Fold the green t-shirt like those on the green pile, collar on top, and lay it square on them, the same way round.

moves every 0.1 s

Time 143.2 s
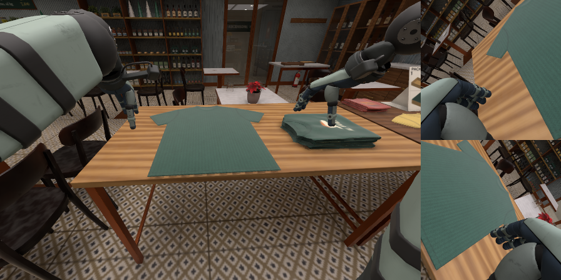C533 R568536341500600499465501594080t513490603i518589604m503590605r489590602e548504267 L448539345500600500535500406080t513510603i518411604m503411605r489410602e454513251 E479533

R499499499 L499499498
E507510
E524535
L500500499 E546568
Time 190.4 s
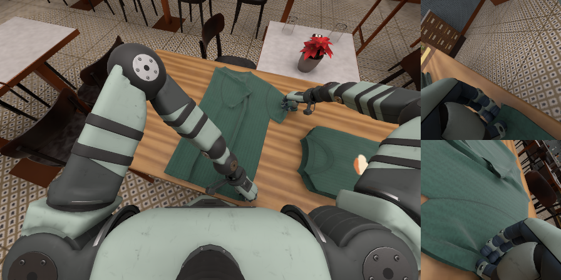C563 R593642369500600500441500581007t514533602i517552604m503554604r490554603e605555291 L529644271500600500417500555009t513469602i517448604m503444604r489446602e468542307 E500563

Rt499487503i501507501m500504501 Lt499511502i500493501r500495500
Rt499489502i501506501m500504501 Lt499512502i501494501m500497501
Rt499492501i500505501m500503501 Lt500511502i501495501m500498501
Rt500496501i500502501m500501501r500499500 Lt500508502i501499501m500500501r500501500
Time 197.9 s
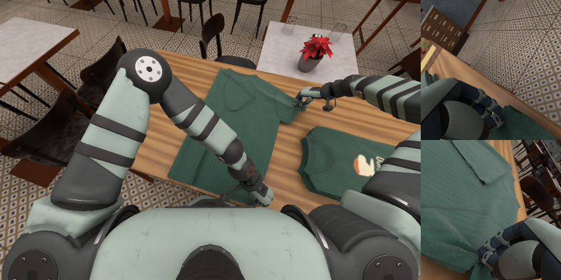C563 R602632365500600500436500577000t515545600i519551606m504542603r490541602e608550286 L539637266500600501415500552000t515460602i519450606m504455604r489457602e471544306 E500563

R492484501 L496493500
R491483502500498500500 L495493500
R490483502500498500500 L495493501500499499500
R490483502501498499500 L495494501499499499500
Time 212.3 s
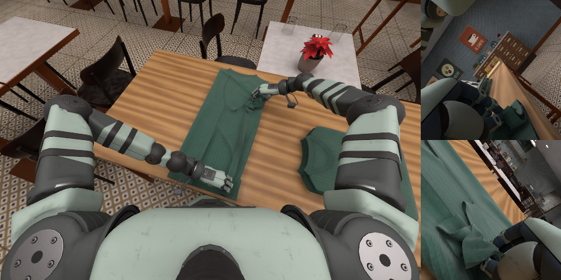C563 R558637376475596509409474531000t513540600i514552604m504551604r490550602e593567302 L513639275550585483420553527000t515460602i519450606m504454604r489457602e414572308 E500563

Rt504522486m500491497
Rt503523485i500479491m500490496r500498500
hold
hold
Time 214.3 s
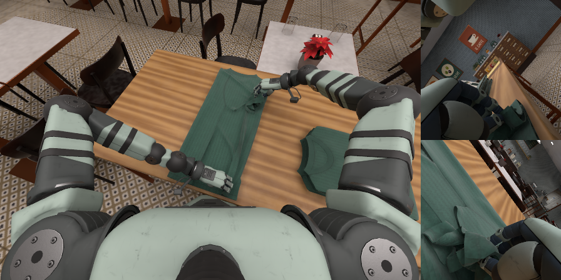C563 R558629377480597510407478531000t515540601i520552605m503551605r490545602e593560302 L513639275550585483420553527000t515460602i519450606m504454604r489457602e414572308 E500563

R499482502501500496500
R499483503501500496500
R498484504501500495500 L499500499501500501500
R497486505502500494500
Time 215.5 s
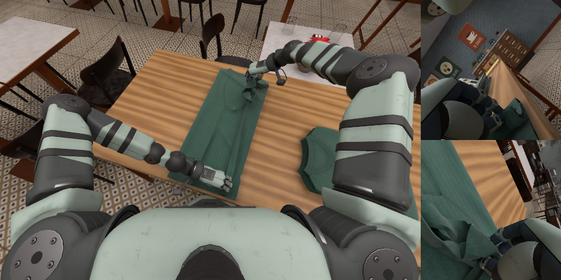C563 R548619389506598521405499532000t515540601i520552605m503551605r490545602e578547307 L512639275549586484418551527000t515460602i519450606m504454604r489457602e414571308 E500563

R481509509504501494500e482508508
R481510509504501494500
R483511508504501494500 L499500499
R485510506504501494500
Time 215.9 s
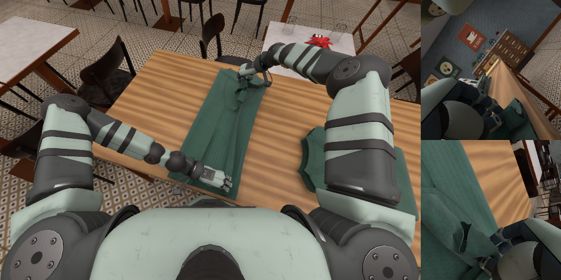C563 R541624394515595526406506534000t515540601i520551605m503550605r490545602e571549310 L512639275549586484418551527000t515460602i519450606m504454604r489457602e414571307 E500563

R487511505504501495500 L499500499500500501500
R488511504503501496500
R490512503502501496500
R491511503502501496500
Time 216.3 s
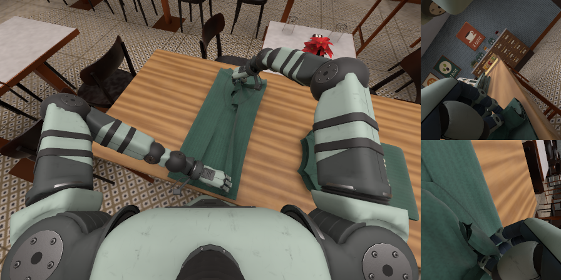C563 R537629396521593529407510535000t515540601i520551605m503550605r490545602e564552312 L512639275548586484418550527000t515460602i519450606m504454604r489457602e414571307 E500563

R492510503503501497500
R493510502502501497500 L500500499501500500500
R496507501
R498503499501500499500
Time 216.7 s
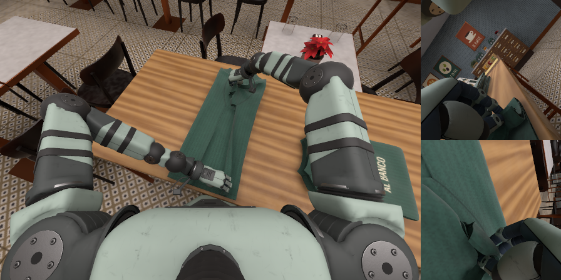C563 R534632398525592530408513537000t515540601i520551605m503550605r490545602e560555313 L512639275548586484418550528000t515460602i519450606m504454604r489457602e415570307 E500563

hold
hold
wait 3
R501500499
hold
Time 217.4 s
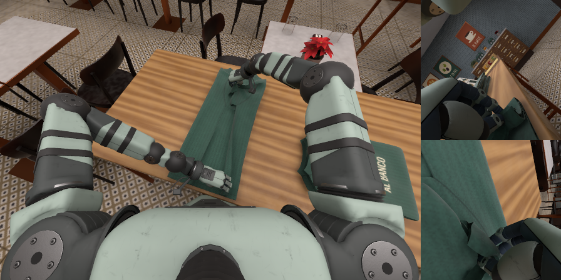C563 R535633398525592531408513537000t515540601i520551605m503550605r490545602e561555313 L512639276548586484418550528000t515460602i519450606m504454604r489457602e414571308 E500563

hold
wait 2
R501503498 L500501499500500502500
R502506498501499501500 L500502499501500504500
R502508498502499502500 L501502499502500505500
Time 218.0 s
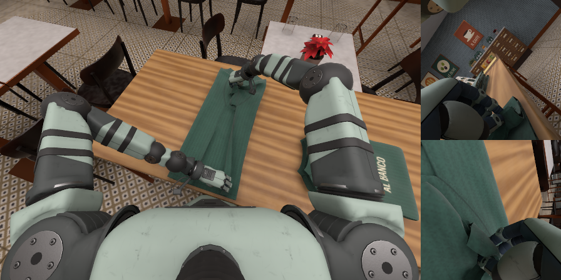C563 R535634398525592531408512536000t515540601i520551605m503550605r490545602e561556313 L512640276545588485417548528000t515460602i519450606m504454604r489457602e416570308 E500563

R501506498502499503500 L501502498502500505500
R500505498 L501502499502500505500
R500503498501499502500 L500502499501501505500e504496502
R499501499502499502500t501518490i496483493m501491496r500501500 L499501499502500505500t502480488i497518492m499507496r500499501
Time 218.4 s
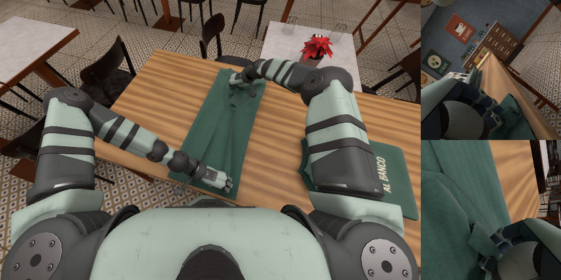C563 R535637398521592534407509535000t515540601i520551605m503550605r490545602e563558313 L512641276539591487414541529000t515460602i519450606m504454604r489457602e418567309 E500563

R498500499503499502500t499502500i497492498m500497499r500504500 L498500499502500507500t499496498i498509497m499501499r500496501
R494500500503499502500t498487503i498501500m500503500r500508500 L496500499503500508500t499512503i500499500m500494501r501492500
R492500501503499502500t499488503i500499500m500501500r500505500 L494500500503500508500t499511503i501502500m501497502r500495500
R490500502503499502500t499484502i500504500m500505500r500506500 L493500501503500508500t498514502i500499500m501494501r500494500
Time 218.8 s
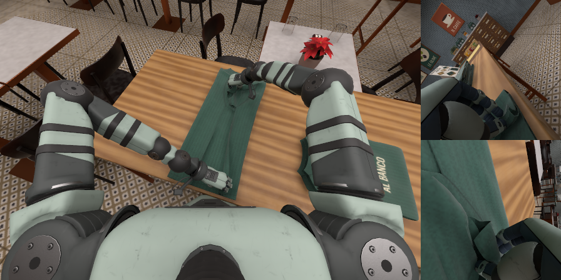C563 R533637398518591537406504534008t513531603i517551605m503552605r490551602e563559313 L510641276529595491410531530004t513467604i518450606m504451605r490451602e421562310 E500563

R489499502503498502500t500494501i500501500m500501500r500502500 L492500501502500508500t499505501i500500499m500499500r500498500
R488499502502498502500t500495500i500504500m500504500r500504500 L492500501502500508500t500504500i500496500m500496500r500496500
R488500502502499502500t500499500i500502500m500502500 L491500501503500508500t500504500i500494500m500495500r500495500
R489500501503500501500t500496500i500505500m500505500r500505500 L491499501503500506500r500495500
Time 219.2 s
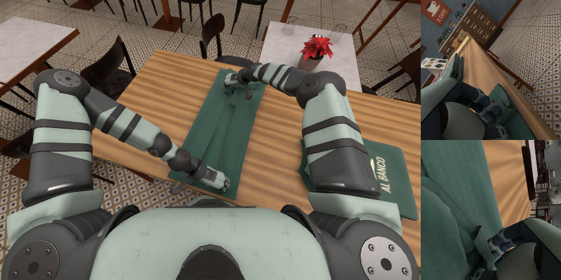C563 R528638400515590541405501532019t512523604i517555605m503555605r490555602e561561313 L506642277518598494407519531015t512475605i518447605m504447606r489446602e424556310 E500563

R489500501503501500500t500493500i500508500m500507500r500507500 L491500501501500504500
R488499502502501499500 L491500501501500503500
R487499503502501499500i500504500 L490500502501500502500
R487500502503501499500 L490500502501500502500
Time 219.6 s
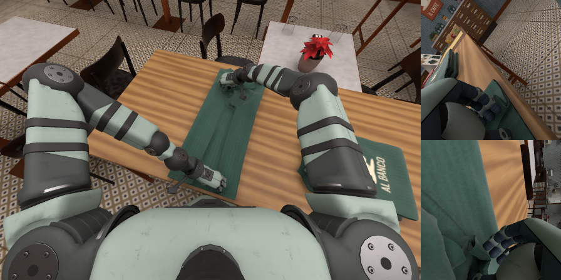C563 R523638402516589544406500534033t512517604i517562605m503562605r490562602e558562314 L502642278513599496406514532020t512477605i518444605m504444605r489443602e423553309 E500563

R487500502 L490500501501500503500
R487499502502501500500 L491500501501500503500
R486499503503502500500 L493500501501500503500
R483499503503502499500 L493500501501500503500
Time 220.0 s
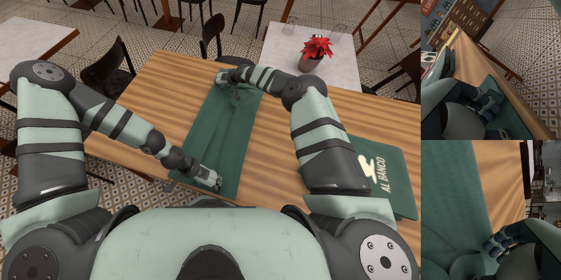C563 R518638404517587546406500535033t512516604i517562605m503562605r490562602e553564314 L498642279509600497406510532020t512477605i518444605m504444605r489443602e421550308 E500563

R481499503502502499500 L493499501501500503500
R482499502502502499500 L494499501501500502500
R485499501502502499500 L496499501501500502500
R490497499500503500500 L499498501
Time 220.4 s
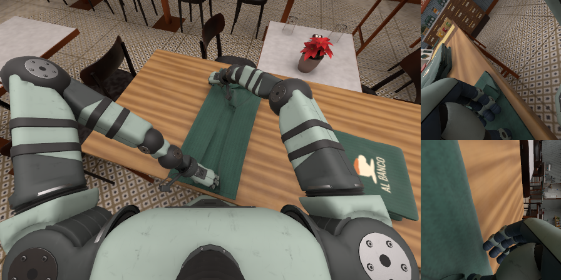C563 R510638405520585548407500538033t512516604i517562605m503562605r490562602e547567314 L496642280506600499405506532020t512477605i518444605m504444605r489443602e421548307 E500563

R495494497498504501500 L500496500
R498490494497504502500 L501493500
R499487491496503502500 L501490501
R500482489496503502500 L501487501
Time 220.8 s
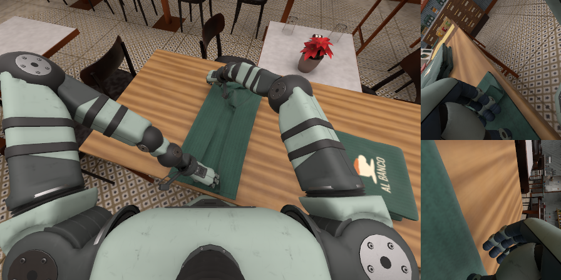C563 R508635403520588544410500543033t512516604i517562605m503562605r490562602e546563314 L496639281505600499405505532020t512477605i518444605m504444605r489443602e421545306 E500563

R500480486495504502500e509480498 L500485501
R500477483495504502500 L500484500
R500478482496503502500 L500484501
R500485488498502501500 L501489500
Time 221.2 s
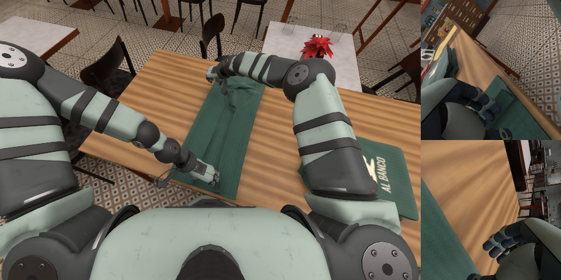C563 R508626397520591537412500547033t512516604i517562605m503562605r490562602e551552313 L495632281505600499405505532020t512477605i518444605m504444605r489443602e419539303 E500563

hold
R500499499 L500499499
hold
R501499498t500501500i500499500m500499500 L501500499t501499500i500502500m500502500r500502500
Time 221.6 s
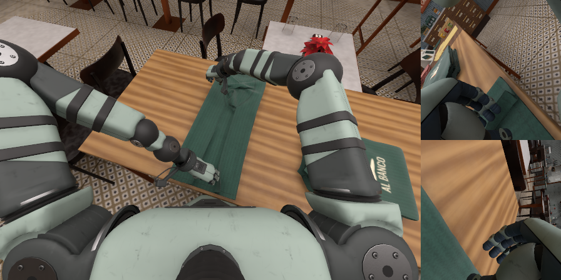C563 R508625396520591536412500548033t512516604i517562605m503562605r490562602e551550312 L495631281505600499405505532020t512477605i518444605m504444605r489443602e419538303 E500563

R505497495499502501500t501505500i500497500 L508500495500501501500
R511496493498505502500t500501500i500499500r500499500 L515501492500501502500t500497500
R515495491498507502500t500504500i500497500m500499500 L519502491501500502500t500496499r500502500
R516494490498507502500t501511498i500493499m500496500r500498500 L519503491501499502500t501489497i500505499m500503499r500504500
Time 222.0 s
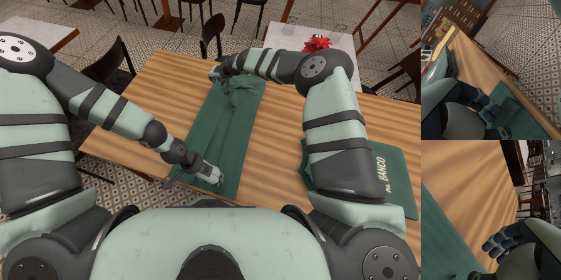C563 R511624394520592533415500553029t513519604i517560605m503561605r490562602e554547311 L500632279503600499405503532016t513475605i518446605m504446605r489446602e427537305 E500563

R516493489497508503500t500500501i500499500m500498500 L519503490501500502500t500498500i500503500m500503500r500503500
R517494488497509503500t500504499i500497499m500498500r500498500 L519504490501500502500t500496499i500503499m500502499r500503500
R519494487497509503500t499496501i500502501r500498500 L521506490501500502500t501487495i500508497m500505498
R520494487496510503500t500498500i500500501r500498500 L523508489t500501501i500501501m500502501
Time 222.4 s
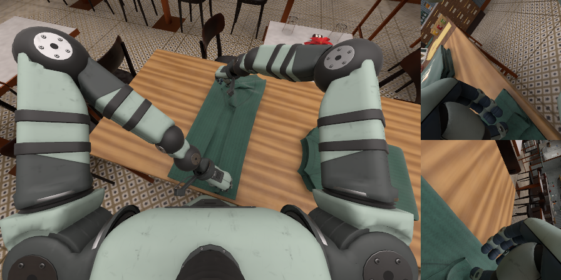C563 R518621389520594526423498563021t513524604i517557605m503558605r490559602e561542309 L508634276500600500405500532003t513466602i518451604m504450604r489449602e440537308 E500563

R520495487496510503500i500501500m500499500 L521509489500500500500t501494498i500503499m500502499
R520496487496510503500t500500501i500499499r500498500 L516509491t499508503i500496502m500499501
R520496487496511503500t500502500i500497499m500500501 L508510495i500498501
R521497486496512503500t501510498i500493499m500498500r500498500 L502510498
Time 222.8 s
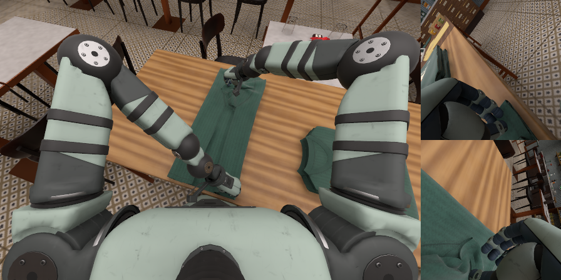C563 R526620384518597518433499575022t513522605i517556605m503558605r490557602e568538307 L515638272500600500405500532006t513469604i518450605m504450605r489450602e450541310 E500563

R520497486496511504500t500501500i500499501e519498494 L500509499
R520498487496511505500t500507498i500499500m500497499r500498500 L500509499
R520499487497511505500t499498501i500501501m500499500 L500509499
R519499488497510505500t500502500i500498500r500498500 L499508499t500501500i500499500m500499500r500499500
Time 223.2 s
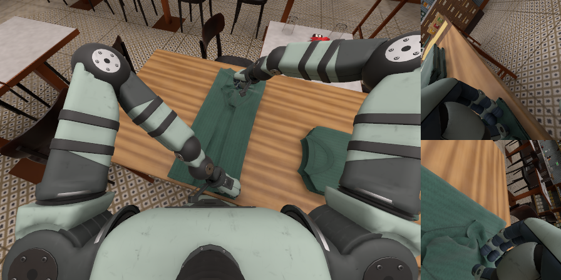C563 R535619378513599510447499585014t513528603i517553605m503555605r490555602e576536303 L515642272500600500405500532008t512471605i518450606m504450605r489450602e451545311 E500563

R518500488497510505500t501510497i500492498m500497499 L497505500t500503500i500497500m500497500r500497500
R517500489497510505500t500500501i500499500m500498500r500498500 L496502501t500501500i500498500m500499500r500499500
R516500490498509504500t500501500i500499500m500499500 L495502501t500505500i500495500m499495500r500496500
R515500491498508504500t500506498i500496499m500498500r500498500 L495502501i500497500m499497500r500499500
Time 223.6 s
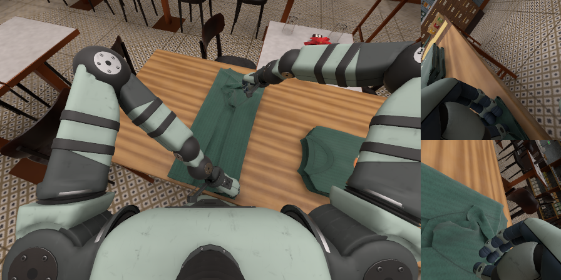C563 R542620374507600505459499591009t513530604i517550605m503554605r490553602e583536300 L515643273500600500405500532010t512471604i518448605m504448605r489447602e450546312 E500563

R513501491498508504500t500497501i500501501m500498501 L495502501t500510500i500493500m499494500r500496500e492504502
R511501492498507504500t500501500i500499500m500499500r500498500 L494501501t500508501i500496500m500496501r500498500
R510501493498506504500t501509497i500495498m500497499 L494501501t500511501i500493500m500493501r500495500
R509500494498506503500t500498501i500501500m500499500 L494501501t501510501r500497500
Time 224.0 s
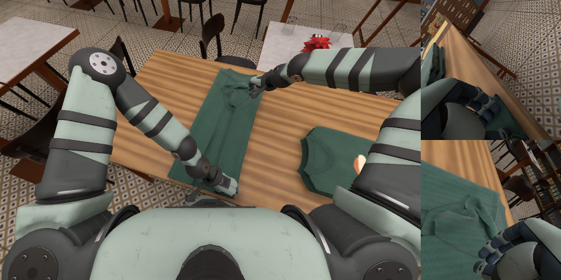C563 R547621370501600501469499595002t513534603i518547604m504551605r490551602e589536297 L513643273500600500405500532022t512478604i518442605m503442605r489443602e447547312 E500563

R505500495m500499501 L495502500t501513500i500491500m500491500r500494500
Rt499493502 L495502500t500510500i500494500m500494500r500497500
L494501501t500512500i500491500m500491500r500495500
L494501501t500511500i500492500r500496500
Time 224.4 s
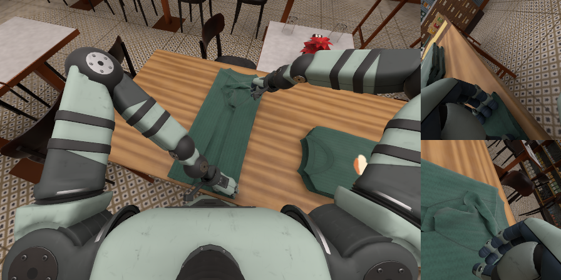C563 R549621369500600500472500596008t513529604i518550605m503550606r490551602e590536296 L512643274500600500405500532038t513486604i518435605m503435605r489438602e446547312 E500563

L494501501t500513500i500490500m501490500r500494500
L495501500i500492500r500495500
L495501500t500511499i500490500m501490500r500493500
L496501500t500512498i500489499m500489499r500492500
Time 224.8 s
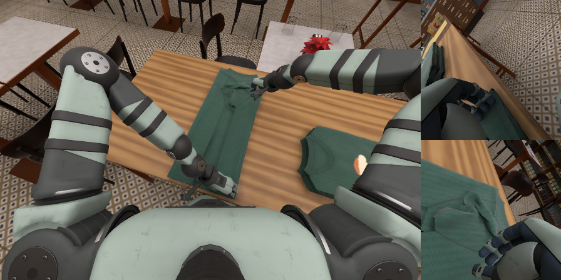C563 R549621369500600500472500596008t513529604i518550605m504550606r490551602e590536296 L510643274500600500405500532058t513497604i517426605m504427605r489431602e444547312 E500563

L497501500t500510499i500490499m500489499r500493500
L498499500
L499492500t500490502i500507501m500503501r500501500
L499484500t501473501i500518501m500511501r500505500
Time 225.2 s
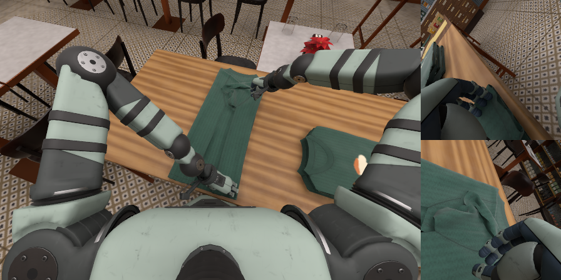C563 R549621369500600500472500596009t513529604i518550605m504550606r490551602e590536296 L509642275500600500405500532073t513504603i518419604m504418604r489425602e443546312 E500563

L499481501t502459496i500525500m500516500
L498481503500499500500t500503500i500499501m500501501r500497500
L496482505t499511500i500495500m500501500r500500499
L494483508500498500500t499519501i500490500m500496501r500497500
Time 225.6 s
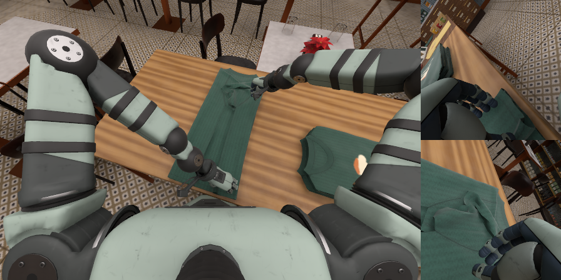C563 R549621369500600500472500596009t513529604i518550605m504550606r490551602e590536296 L508634276500600500405500531047t513488605i518430606m504427605r489426602e440538309 E500563

L492484511500498500500t500509499i500495499m500497500r500498500
L492486512500498500500t500505500i500496500
L494491508
hold
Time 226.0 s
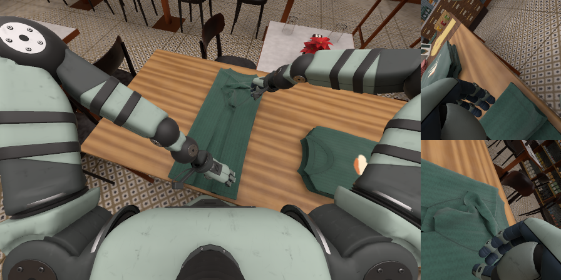C563 R549621369500600500472500596009t513529604i518550605m504550606r490551602e590536296 L506629281500600500404500529059t513497604i518425605m504424605r489425602e434533305 E500563

hold
hold
R491501517500505500500
R483502534501511500500
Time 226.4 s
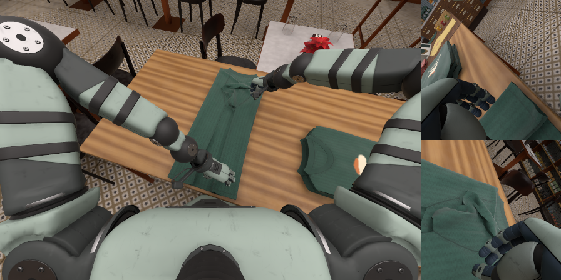C563 R548621372500600500475500597009t513529604i518550605m504550606r490551602e587537299 L506629281500600500404500529060t513497605i518425605m504424605r489425602e433532305 E500563

R478504540501513500500
R479505536500514500500
R481506530501514500500
R484506525501513500500
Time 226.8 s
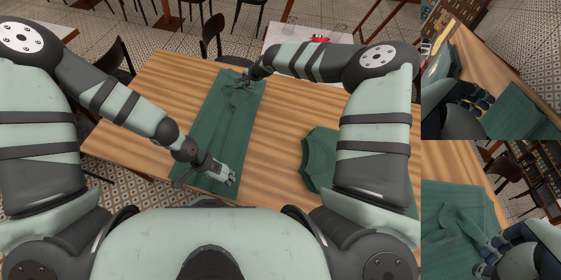C563 R540624387500600500494500600009t513529604i518550605m504550606r490551602e570543308 L506629281500600500404500529060t513497605i518425605m504424605r489425602e434532305 E500563

R486508522501511500500
R487510520501509500500
R488513518501508500500
R489514515500507500500
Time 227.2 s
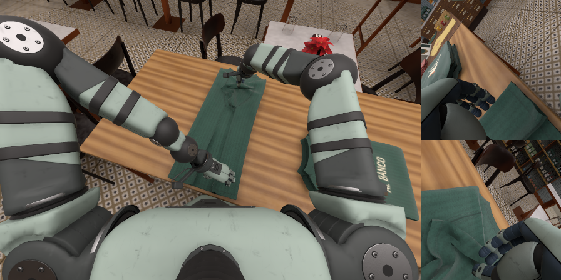C563 R535628397500600500509500600009t513529604i518550605m504550606r490551602e556552313 L506629281500600500404500529060t513497605i518425605m504424605r489425602e434532305 E500563

R492514510500507500500
R495513506501507499500
R498512502501505499500
R499511500
